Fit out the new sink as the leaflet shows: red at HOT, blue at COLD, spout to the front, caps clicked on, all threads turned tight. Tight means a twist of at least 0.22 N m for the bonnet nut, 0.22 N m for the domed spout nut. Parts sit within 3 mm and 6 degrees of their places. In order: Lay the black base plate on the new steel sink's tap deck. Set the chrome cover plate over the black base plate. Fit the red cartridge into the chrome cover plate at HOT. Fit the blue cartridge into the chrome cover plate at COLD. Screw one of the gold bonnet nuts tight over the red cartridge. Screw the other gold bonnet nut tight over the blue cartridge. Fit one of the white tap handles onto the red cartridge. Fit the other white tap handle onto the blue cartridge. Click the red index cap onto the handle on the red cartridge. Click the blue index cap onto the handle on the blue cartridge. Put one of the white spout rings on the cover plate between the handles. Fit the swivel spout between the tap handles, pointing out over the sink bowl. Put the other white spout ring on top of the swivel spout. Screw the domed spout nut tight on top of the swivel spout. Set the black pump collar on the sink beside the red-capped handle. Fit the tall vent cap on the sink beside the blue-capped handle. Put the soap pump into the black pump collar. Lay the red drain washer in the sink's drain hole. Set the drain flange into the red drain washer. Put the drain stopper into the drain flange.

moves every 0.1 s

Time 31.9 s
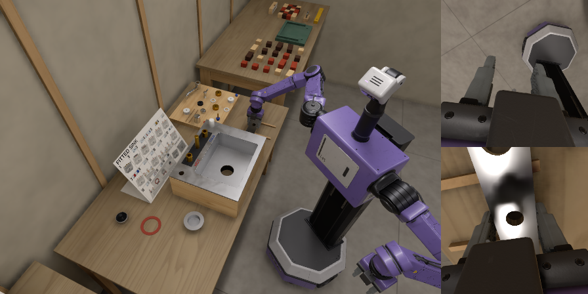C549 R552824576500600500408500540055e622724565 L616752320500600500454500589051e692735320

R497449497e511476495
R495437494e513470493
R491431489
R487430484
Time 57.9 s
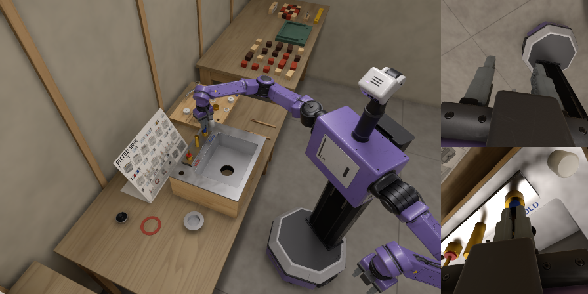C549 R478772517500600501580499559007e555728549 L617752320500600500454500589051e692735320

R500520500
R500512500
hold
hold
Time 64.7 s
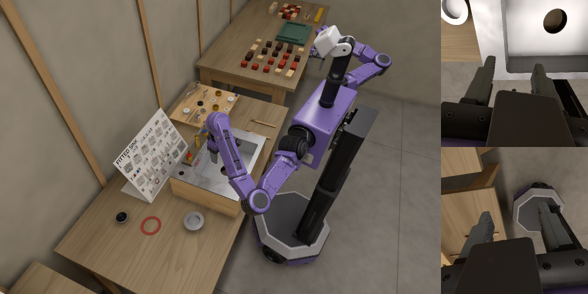C549 R640756630500600500593500464063e708717580 L495752454500600500558500581051e533735385

B551498481
B542499483
R501500499 L502499498 B532499489
B521499493
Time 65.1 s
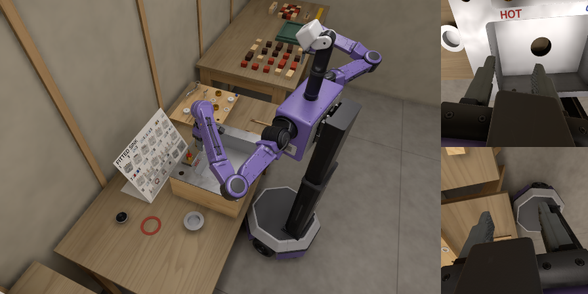C549 R634756639500600500592500460063e699717586 L480752470500600500562500579051e513735400

B510499497
B503499504
B502499513
B504499524
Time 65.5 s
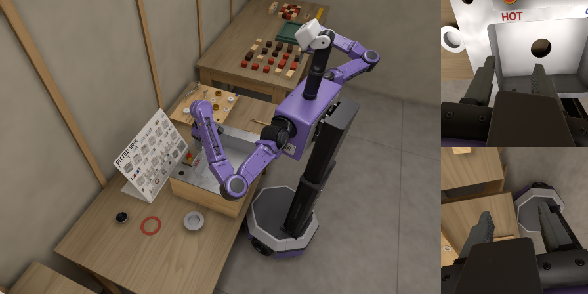C549 R630755640500600500592500462063e696717589 L480752467500600500560500580051e512735401

R498500501 L499501500 B506499535
B508500546
R498499500 B511500556
R499499499 B512500565
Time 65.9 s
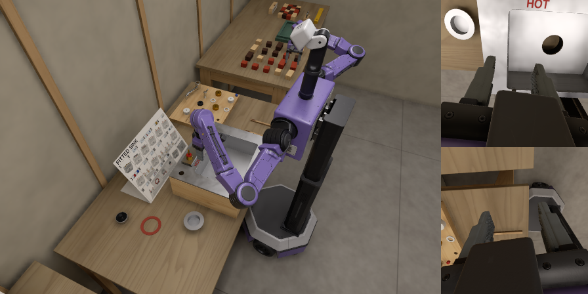C549 R607755644500600500597500474063e681717601 L482752453500600500549500587051e521735392

L500500499 B513500572
L500500499 B514500578
R499500500 B515500583
L500500499 B516501587
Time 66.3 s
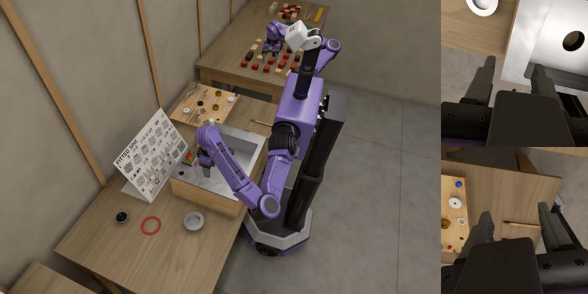C549 R570756644500600500600500496063e653717617 L489752430500600500529500596051e540735379

R499500499 B516501589
B516501588
B515501585
B515501581
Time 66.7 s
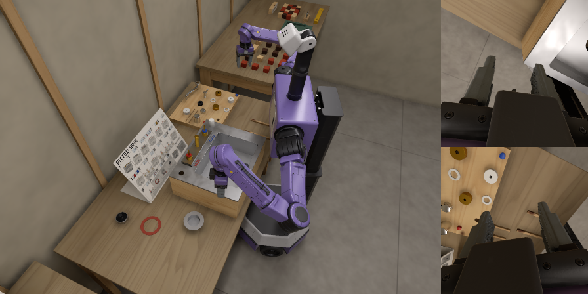C549 R531756634500600500598500519063e617717627 L503752406500600500506500600051e565735370

B514501576
B513500569
B511500561
R501500501 L500500500 B509500552
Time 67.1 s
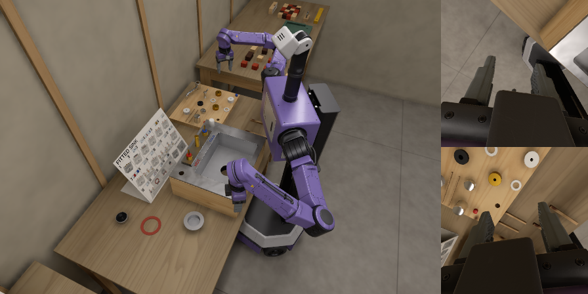C549 R502756620500600500593500537063e587717629 L517752391500600500487500599051e586735366

B508500542
L500500501 B506500530
R501500501 B504500518
R501500501 L499500501
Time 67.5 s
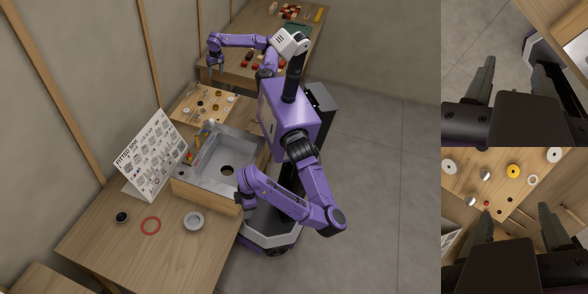C549 R491756612500600500590500544063e573717628 L524752386500600500480500598051e596735366

L500499501
R502499501 L500499501
hold
hold
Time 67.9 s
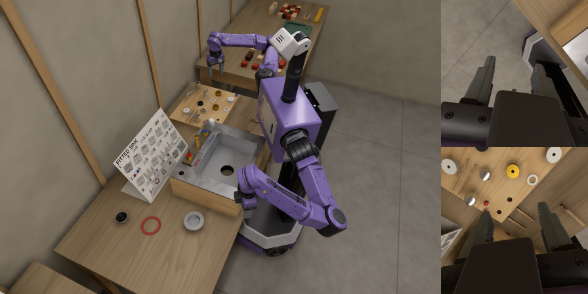C549 R492755613500600500590500544063e573717628 L523752386500600500480500598051e596735366

hold
hold
hold
R500500500500499500500
R500502500500498500500
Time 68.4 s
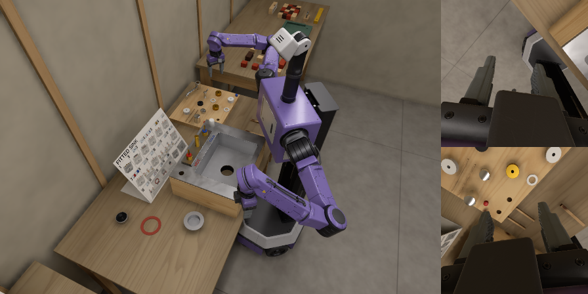C549 R492755613500600500590500545063e573717628 L523752386500600500480500598051e596735366

R499515500500496500500
R499531500500494500497
R499548500500493500500
R499559500500492500500
